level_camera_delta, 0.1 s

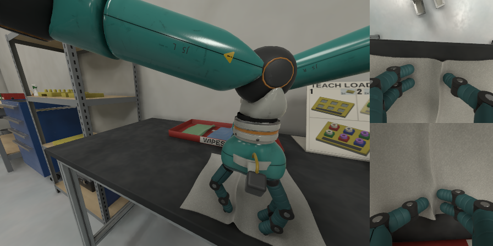R 190 219 353, -1 100 0, -88 -1 48, 13, tips 0 -12 139, 12 16 142, -12 20 143. L 107 217 178, 1 100 0, -89 1 45, 42, tips 0 26 145, 12 -33 146, -12 -33 147. Base. Head 5 15. Camera 234, 0 26 97, 100 0 0

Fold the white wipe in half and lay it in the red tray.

R501501500499500499526t500482507i500514504m500510504 L497503502501500502467t500483495i500516497m500517497
